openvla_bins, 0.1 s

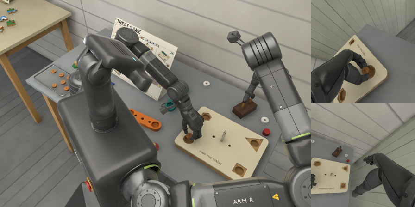R 318 -41 766, -1 65 76, 85 -39 35, 96, tips 15 -12 123, 21 106 124, 4 106 125, -13 107 122, -28 104 102. L 151 138 1125, -1 65 76, -69 -55 47, 22, tips 15 -27 125, 24 -63 126, 7 -64 126, -10 -41 61, -21 -40 55. Base. Camera 1010, 1 -65 -76

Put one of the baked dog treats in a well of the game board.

128 128 128 128 128 128 255 128 128 128 128 128 128 128 128 128 128 128 128 128 128 128 127 131 131 128 128 128 20 128 128 128 128 128 128 128 128 128 128 128 128 128 128 128 128 128 128
